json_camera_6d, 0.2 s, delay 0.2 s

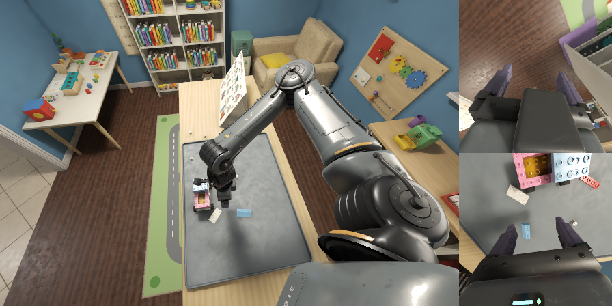R -24 172 701, 0 53 85, -14 -84 53, 79. L -390 852 332, 0 53 85, 58 -69 44, 94. Base. Head -55 58. Camera 834, 0 -53 -84
{"right": {"position": [-0.024, 0.172, 0.701], "rotation": [-0.990, 0.118, -0.075, -0.140, -0.839, 0.526], "gripper": 0.079}, "left": {"position": [-0.390, 0.852, 0.332], "rotation": [-0.818, -0.486, 0.308, 0.575, -0.691, 0.437], "gripper": 0.094}, "base": [0.000, 0.000, 0.000], "head": [-0.958, 1.007]}

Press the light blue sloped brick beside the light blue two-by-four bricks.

{"right": {"position": [0.018, 0.202, 0.711], "rotation": [-0.707, 0.598, -0.377, -0.707, -0.595, 0.383], "gripper": 0.079}, "left": {"position": [-0.389, 0.852, 0.332], "rotation": [-0.818, -0.486, 0.308, 0.575, -0.691, 0.437], "gripper": 0.094}, "base": [0.000, 0.000, 0.000], "head": [-0.958, 1.007]}
